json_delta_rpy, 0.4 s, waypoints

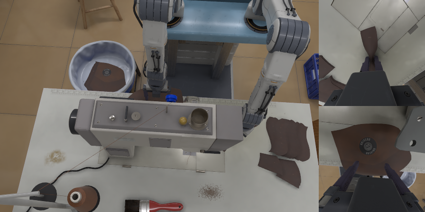R 551 -205 47, 0 0 -100, 0 -100 0, 80. L 679 127 12, 0 0 -100, -68 -73 0, 14. Camera 1018 -156 1122, -37 -3 -93, -7 100 -1

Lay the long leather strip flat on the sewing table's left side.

{"right": {"position": {"x": 0.0, "y": 0.1, "z": -0.1}}, "left": {"position": {"x": 0.1, "y": 0.0, "z": 6.8}, "grip": 0.12}}
